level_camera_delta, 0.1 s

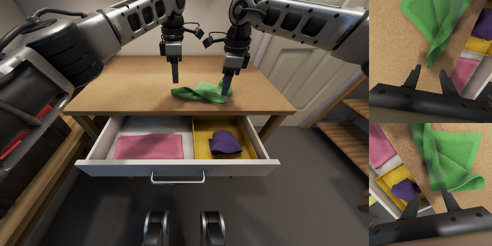R 146 237 397, 0 100 0, 25 0 97, 52. L -34 223 453, 0 100 -1, 6 -1 -100, 46. Base. Head 0 47. Camera 423, 0 73 68, 100 0 0

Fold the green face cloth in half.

R499500500500500500500 L501500502501500500500 B500500500
